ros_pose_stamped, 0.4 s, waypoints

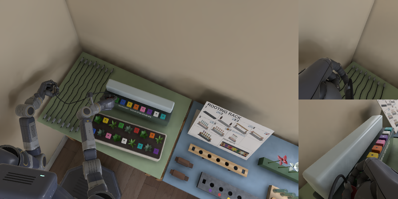R 632 70 132, 71 27 -65, 36 -93 1, 2, tips 18 34 107, 19 57 109, 6 45 63, -10 43 56, -22 42 51. L 510 329 240, 60 -50 -62, -64 -77 0, 2, tips 18 -34 107, 20 -58 108, 7 -45 62, -10 -43 55, -22 -42 51. Base. Camera 200 -272 1477, 36 7 -93, 40 -91 8
right_pose: {position: {x: 0.6320, y: 0.0702, z: 0.1325}, orientation: {x: -0.893, y: -0.169, z: -0.411, w: 0.072}}
right_gripper: {position: 0.0022}
right_thumb: {thumb_x: 0.0185, thumb_y: 0.0340, thumb_z: 0.1066}
right_index: {index_x: 0.0188, index_y: 0.0572, index_z: 0.1088}
right_middle: {middle_x: 0.0064, middle_y: 0.0452, middle_z: 0.0629}
right_ring: {ring_x: -0.0103, ring_y: 0.0431, ring_z: 0.0562}
right_little: {little_x: -0.0220, little_y: 0.0418, little_z: 0.0512}
left_pose: {position: {x: 0.5103, y: 0.3295, z: 0.2402}, orientation: {x: 0.845, y: -0.308, z: 0.412, w: 0.148}}
left_gripper: {position: 0.0019}
left_thumb: {thumb_x: 0.0179, thumb_y: -0.0344, thumb_z: 0.1065}
left_index: {index_x: 0.0195, index_y: -0.0578, index_z: 0.1083}
left_middle: {middle_x: 0.0065, middle_y: -0.0448, middle_z: 0.0622}
left_ring: {ring_x: -0.0100, ring_y: -0.0434, ring_z: 0.0555}
left_little: {little_x: -0.0219, little_y: -0.0418, little_z: 0.0509}
base: {forward: 0.0000, left: 0.0000, turn_left: 0.000}

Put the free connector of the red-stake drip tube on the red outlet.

right_pose: {position: {x: 0.6325, y: 0.0690, z: 0.1402}, orientation: {x: -0.894, y: -0.169, z: -0.408, w: 0.071}}
right_gripper: {position: 0.0072}
right_thumb: {thumb_x: 0.0189, thumb_y: 0.0297, thumb_z: 0.1072}
right_index: {index_x: 0.0186, index_y: 0.0609, index_z: 0.1090}
right_middle: {middle_x: 0.0065, middle_y: 0.0446, middle_z: 0.0628}
right_ring: {ring_x: -0.0107, ring_y: 0.0426, ring_z: 0.0557}
right_little: {little_x: -0.0214, little_y: 0.0410, little_z: 0.0513}
left_pose: {position: {x: 0.5107, y: 0.3296, z: 0.2400}, orientation: {x: 0.845, y: -0.308, z: 0.412, w: 0.148}}
left_gripper: {position: 0.0002}
left_thumb: {thumb_x: 0.0199, thumb_y: -0.0434, thumb_z: 0.1025}
left_index: {index_x: 0.0200, index_y: -0.0489, index_z: 0.1033}
left_middle: {middle_x: 0.0066, middle_y: -0.0446, middle_z: 0.0629}
left_ring: {ring_x: -0.0104, ring_y: -0.0430, ring_z: 0.0554}
left_little: {little_x: -0.0213, little_y: -0.0410, little_z: 0.0513}
base: {forward: -0.0001, left: 0.0000, turn_left: 0.000}
